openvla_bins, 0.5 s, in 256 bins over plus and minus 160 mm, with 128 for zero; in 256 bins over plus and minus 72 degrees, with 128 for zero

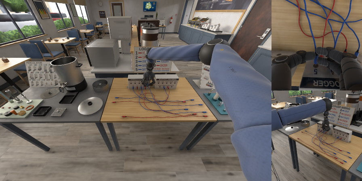R 131 -55 1035, 0 72 69, -100 0 0, 1, tips 0 -14 159, 15 6 161, -15 12 161. Base. Camera 710, 0 -77 -64

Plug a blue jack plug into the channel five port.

128 126 130 128 128 128 0 128 129 127 128 127 128 128 127 128 128 128 128
